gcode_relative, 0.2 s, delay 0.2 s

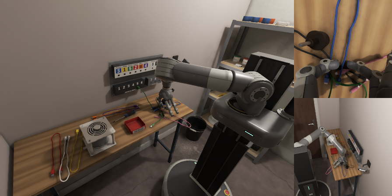R 44 -510 840, -2 3 -100, -2 100 3, 19, tips 0 -22 158, 30 125 157, 0 20 160, -30 125 157. Base. Camera 784 146 1562, -53 -64 -55, -80 60 7

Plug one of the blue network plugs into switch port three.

G91 G1 X0.0 Y0.0 Z0.0 A0.0 B0.0 C0.0 S10.3
M100 (thumb) 0.0 5.7 -0.3
M100 (middle) 0.0 -5.1 0.2
